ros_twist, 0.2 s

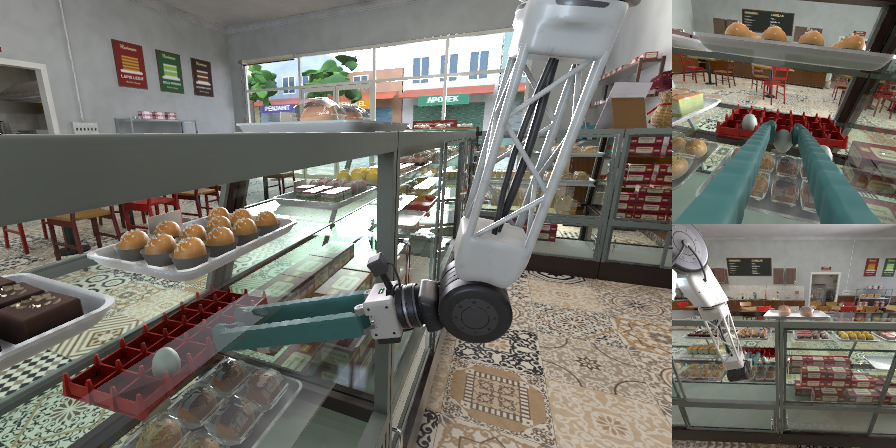R 987 -227 57, 95 9 -29, 9 -100 0, 38. Camera 581 208 398, 41 -88 -25, -91 -42 -2

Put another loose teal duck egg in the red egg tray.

twist: {linear: {x: 0.065, y: 0.008, z: 0.053}, angular: {x: 0.00, y: -0.09, z: 0.05}}
gripper: {position: 0.033}
